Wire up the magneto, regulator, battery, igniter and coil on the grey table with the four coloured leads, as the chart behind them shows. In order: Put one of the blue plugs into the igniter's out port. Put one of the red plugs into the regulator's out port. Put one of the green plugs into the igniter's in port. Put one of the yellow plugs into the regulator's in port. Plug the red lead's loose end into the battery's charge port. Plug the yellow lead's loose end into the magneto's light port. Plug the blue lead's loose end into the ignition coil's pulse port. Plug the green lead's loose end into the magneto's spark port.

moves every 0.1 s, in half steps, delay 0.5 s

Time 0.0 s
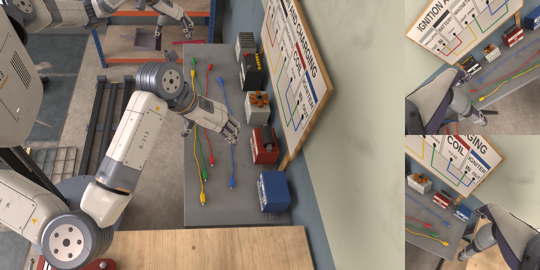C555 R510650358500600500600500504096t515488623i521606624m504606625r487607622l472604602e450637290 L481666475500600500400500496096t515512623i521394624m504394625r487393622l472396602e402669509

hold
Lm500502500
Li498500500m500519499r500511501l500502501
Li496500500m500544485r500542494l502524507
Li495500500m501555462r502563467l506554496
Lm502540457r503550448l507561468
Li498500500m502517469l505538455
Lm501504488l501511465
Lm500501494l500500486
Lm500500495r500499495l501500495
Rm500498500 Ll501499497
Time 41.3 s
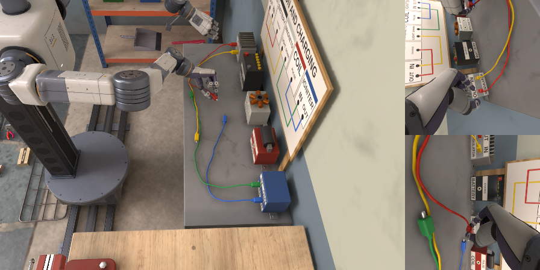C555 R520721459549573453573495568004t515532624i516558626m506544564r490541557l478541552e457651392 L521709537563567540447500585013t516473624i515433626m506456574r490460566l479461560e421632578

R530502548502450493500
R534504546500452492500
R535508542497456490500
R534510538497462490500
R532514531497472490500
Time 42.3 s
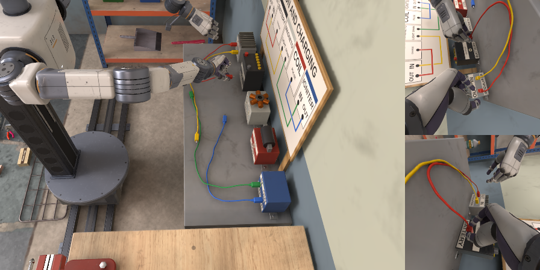C555 R537720484572569511494490599003t515533624i517557626m506545563r490543556l478542551e458650402 L521709537563567540447500585013t516473624i515433626m506456574r490460566l479461560e421632578

Rt500509497
hold
hold
R508502500
R516502499
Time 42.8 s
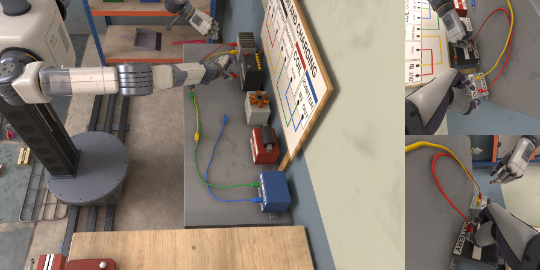C555 R540722487573567514489491599004t517532625i516558626m506545563r490543556l478542551e458652406 L521709537563567540447500585013t516473624i515433626m506456574r490460566l479461560e421632578

R515500502
R511500501
R508498500
R508498500
hold
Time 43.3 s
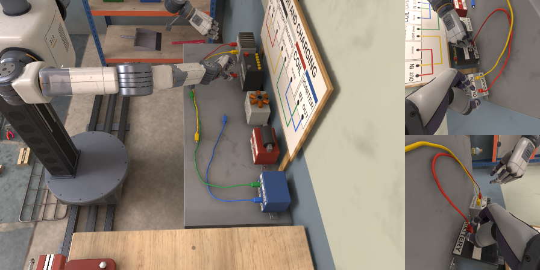C555 R541723486573567514489491599004t516533624i516558626m506545563r490543556l478542551e458652407 L521709537563567540447500585013t516473624i515433626m506456574r490460566l479461560e421632578

R502500501
hold
Ri502491497
Rt500513496i502487495
R506502498t501519493i504481492m500500501
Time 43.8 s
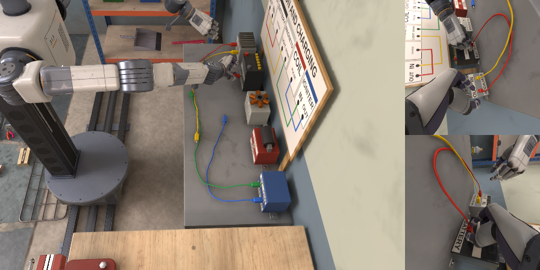C555 R544722487573567514489491599004t516533624i516558626m506545563r490543556l478542551e458653410 L521709537563567540447500585013t516473624i515433626m506456574r490460566l479461560e421632578

R510502497t500513496i502487495
R512500499t500515495i501485494
R514500498t500518494i500482493m500500499
R515500496t501520493i503479492
R519500493t501523491i504477490
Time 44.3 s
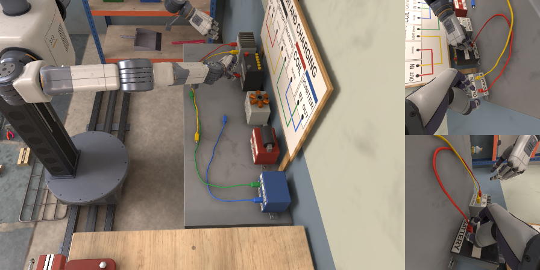C555 R544722487573567514489491599004t516533624i516558625m506545563r490543556l478542551e458653410 L521709537563567540447500585013t516473624i515433626m506456574r490460566l479461560e421632578

R521500494t502525490i504475488e499514502
R521502494t502527489i503473487e501518504
R521502492499502498500e500508508
R519502493t501526489i505473487e499506504
Re499502502
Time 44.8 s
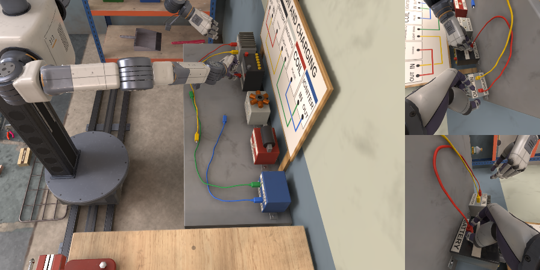C555 R545722487573567514489491599003t517533624i518557626m506545562r490543556l478542551e458653412 L521709537563567540447500585013t516473624i515433626m506456574r490460566l479461560e421632578

hold
hold
R505500496t500519493i504479491
R498500501t500506498i501492498
R496500501t500499500i499501500
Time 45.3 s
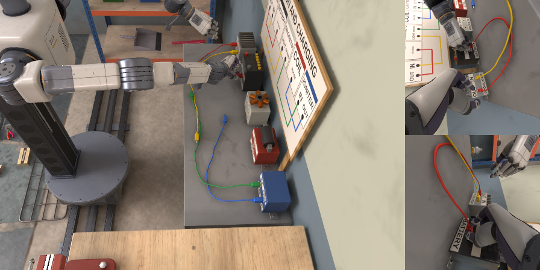C555 R546722487572567515488491599002t517534624i516558626m506545562r490543556l478542551e458655412 L521709538563567540447500585013t516473624i515433626m506456574r490460566l479461560e421632578

Rt500497500i499503500
Rt500496500i499504500
R498498499t499493500i499508499m500499505r500498503l501498502
R490486495501498502500t499496500i499506499m500499504r500498506l500499503
R480472489499496502500t498498500m500499507r500499504l501498506
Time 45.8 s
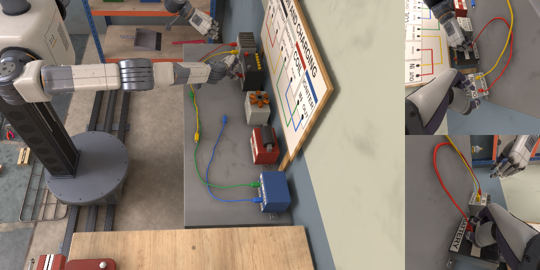C555 R546722487573567514489491599004t517534624i517559626m506545562r490543556l478542551e458654411 L521709537563567540447500585013t516473624i515433626m506456574r490460566l479461560e421632578

R470462473500502506500i499500500m500500503r500500502l500499504
R459462460501512512500m500500502r500500502l500500502
R456466446504524515500i500499500m500500502l500500502
R455474436505534517500r500500502
R453482430504542520500m500500502r500500502
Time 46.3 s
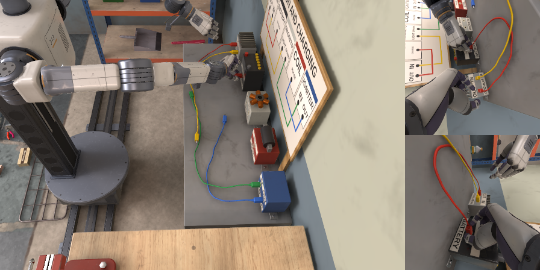C555 R544720486572567515488491599014t517527624i515567625m506544566r490541560l478541553e458650409 L521709537563567540447500585013t516473624i515433626m506456574r490460566l479461560e421632578

R454486428501546518500m500500502r500500502l500500501
R457492429501548516500m500500502r500500502
R459496429500550515500m500500502l501500501e484484451
R461502430497552511500m500500502r500499501e488504449
R463504429495552510500r500499501e493520452
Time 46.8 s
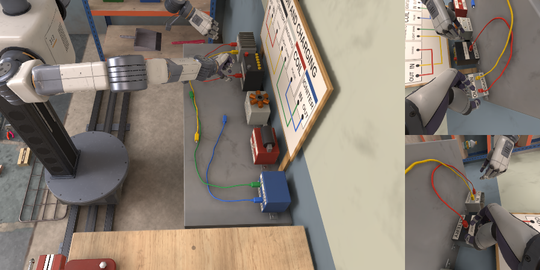C555 R533712473566575503509488599013t515527624i515567625m506543570r490541563l478540558e455635392 L521709537563567539447500585013t516473624i515433626m506456574r490460566l479461560e421632578

R466506433492550509500e496522464
R468508432491552505500e497510482
R469510434488552503500e500500500
R471512434486552502500e501492512
R471516435485550500500
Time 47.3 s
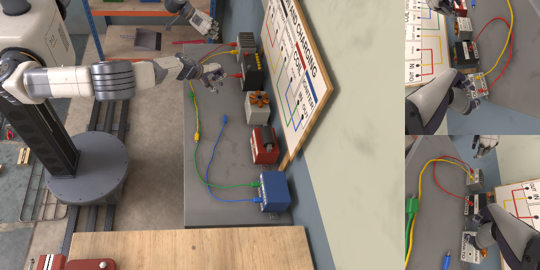C555 R521711453551583476553492585013t515527624i515567625m506543573r490540566l479540559e451632379 L521709537563567539447500585013t516473624i515433626m506456574r490460566l479461560e421632578

R474518437482550497500
R477520440482550495500e514526521
R480522443482548495500e515538516
R483526449482544497500
R487526456484538496500
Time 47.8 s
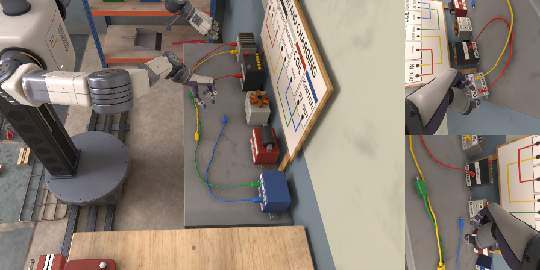C555 R512713434530581450585500552013t515527624i515567625m506543574r490540566l479540559e450633377 L521709537563567540447500585013t516473624i515433626m506456574r490460566l479461560e421632578

R493528467486532496500
R496526478489524497500
R499518490494512500500
hold
R500500500500500500500
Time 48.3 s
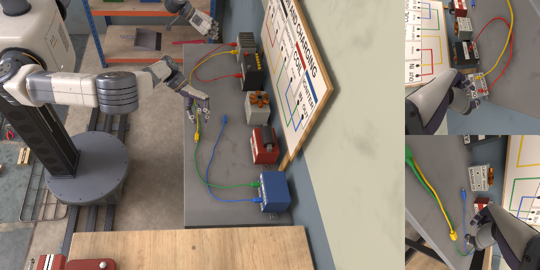C555 R505718418507571430599501512013t515527624i515567625m506543574r490540566l479540559e454640382 L521709537563567540447500585013t516473624i515433626m506456574r490460566l479461560e421632578

hold
R500500500
hold
hold
R500516500500502500500e504504507
